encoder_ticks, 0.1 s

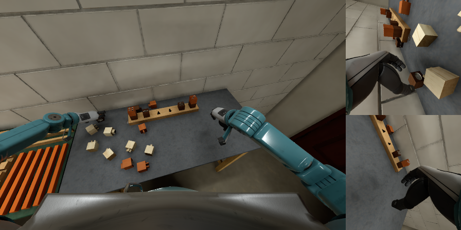R joints 22 42 -38 132 13 -89 20, 414 -228 177, 15 -35 -92, 91 41 -1, 59, tips 15 10 124, 21 84 125, 4 84 125. L joints 38 63 -62 68 133 -19 -122, 531 469 70, 57 29 -77, -45 89 0, 59, tips 15 -10 124, 21 -84 125, 4 -84 125. Torso joints 433. Base. Camera 107 0 642, 61 0 -79, 0 -100 0
2299,2526,1615,3550,2197,1037,2272,59,15,10,124,21,84,125,4,84,125,2478,2763,1345,2827,3556,1835,663,59,15,-10,124,21,-84,125,4,-84,125,433,0,0,2048

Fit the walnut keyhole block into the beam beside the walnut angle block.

2299,2525,1615,3549,2196,1037,2272,59,15,9,124,21,83,125,4,84,125,2473,2756,1351,2818,3557,1833,654,59,15,-10,124,21,-84,125,4,-84,125,433,0,0,2048
